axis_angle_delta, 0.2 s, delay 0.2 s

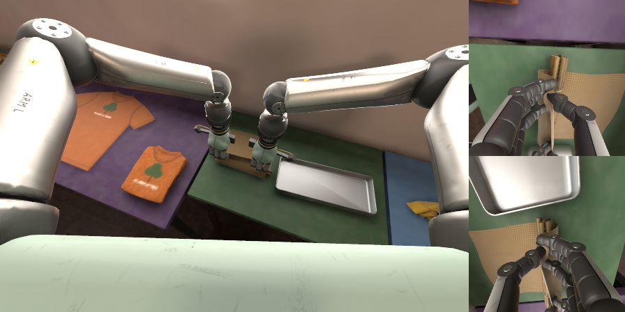R 455 -90 60, -1 1 -100, -93 37 1, 0, tips 0 -10 145, 23 -6 142, 0 7 147, -23 -5 145. L 502 60 59, -2 1 -100, 93 -36 -2, 0, tips 0 9 144, 23 7 141, 0 -8 147, -23 2 143. Base. Camera 125 2 657, 53 2 -85, 3 -100 0

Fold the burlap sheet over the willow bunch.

right position: 0.5 -0.3 -0.2; rotation: -0.63 -0.58 -0.51 0.1; gripper: 3.7; thumb: 0.0 -2.4 0.1; index: 0.0 3.7 0.6; middle: 0.0 2.2 0.0; ring: 0.0 3.6 0.3
left position: 0.5 -0.1 -0.3; rotation: 0.37 -0.42 0.83 0.1; gripper: 0.6; thumb: 0.0 0.5 0.0; index: 0.0 -1.8 0.5; middle: 0.0 -0.5 -0.1; ring: 0.0 -1.6 0.3
base: 0.0 0.0 0.0
